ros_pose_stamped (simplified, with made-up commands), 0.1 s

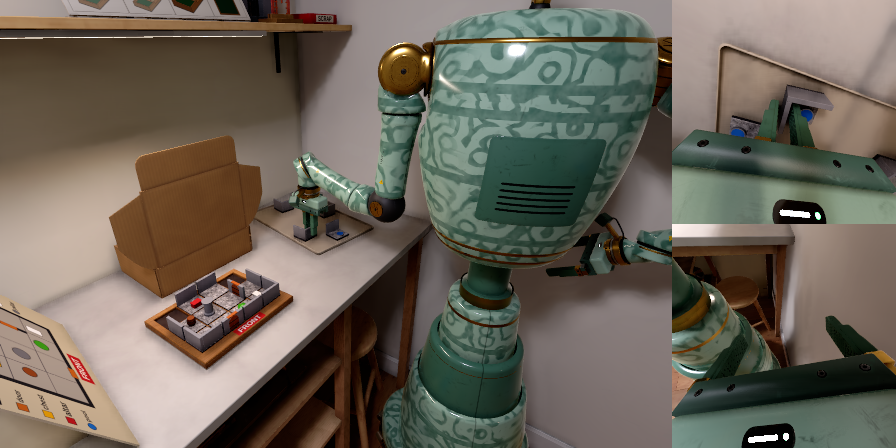R 112 -198 878, 55 65 -53, 83 -48 27, 110. L 202 502 856, 0 0 -100, 50 86 0, 17. Base. Camera -834 234 1411, 88 16 -45, 17 -98 -1
right_pose: {position: {x: 0.1118, y: -0.1980, z: 0.8780}, orientation: {x: -0.724, y: -0.490, z: -0.467, w: 0.133}}
right_gripper: {position: 0.1100}
left_pose: {position: {x: 0.2019, y: 0.5018, z: 0.8559}, orientation: {x: 0.262, y: 0.965, z: 0.001, w: 0.002}}
left_gripper: {position: 0.0166}
base: {forward: 0.0000, left: 0.0000, turn_left: 0.000}

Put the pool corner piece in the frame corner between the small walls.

right_pose: {position: {x: 0.1119, y: -0.1979, z: 0.8780}, orientation: {x: -0.724, y: -0.490, z: -0.467, w: 0.133}}
left_pose: {position: {x: 0.2018, y: 0.5018, z: 0.8564}, orientation: {x: 0.261, y: 0.965, z: 0.000, w: 0.002}}
left_gripper: {position: 0.0000}
base: {forward: -0.0001, left: 0.0000, turn_left: 0.000}
